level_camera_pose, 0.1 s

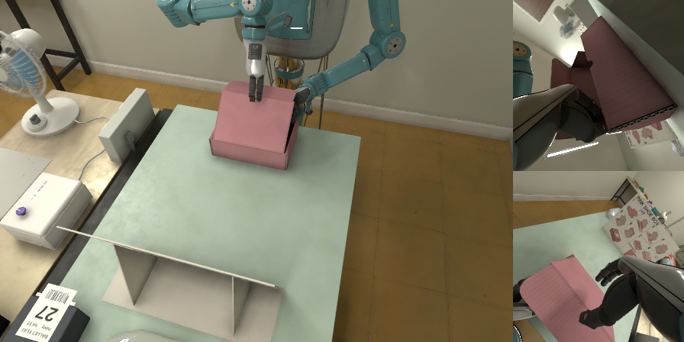R -11 628 823, -1 98 21, -12 21 -97, 64, tips 15 7 124, 21 86 125, 4 86 125. L 81 741 808, -2 -1 -100, 95 30 -2, 0, tips 14 -38 123, 22 -49 124, 4 -53 125. Base. Camera 850, -2 78 63, 100 3 0
R497657456499598521488521403064t500500500i500500500m500500500 L520685452498499400595530498000t500500500i500500500m500500500 B500500500

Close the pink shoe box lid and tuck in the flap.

R504663458505597525481525405064 Lt501498499i500501499m500501499
